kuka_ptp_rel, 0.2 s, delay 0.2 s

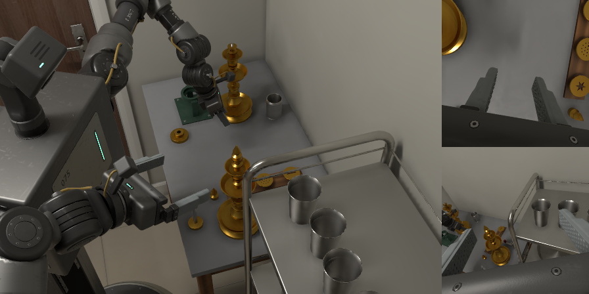R joints 115 47 -50 144 -64 1 -31, 392 -89 1432, 51 79 -35, 85 -53 5, 110. L joints 47 101 -88 127 -34 -30 -52, 289 567 929, 32 14 -93, 41 -91 0, 47. Torso joints 828. Base. Camera 626 -593 2112, -20 64 -74, 97 24 -5

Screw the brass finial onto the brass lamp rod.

R: PTP_REL {A1 0.08, A2 -0.23, A3 -0.09, A4 -0.05, A5 -0.09, A6 -0.11, A7 0.09}
L: PTP_REL {A1 0.56, A2 -7.57, A3 1.84, A4 1.19, A5 -9.38, A6 -0.57, A7 5.64}
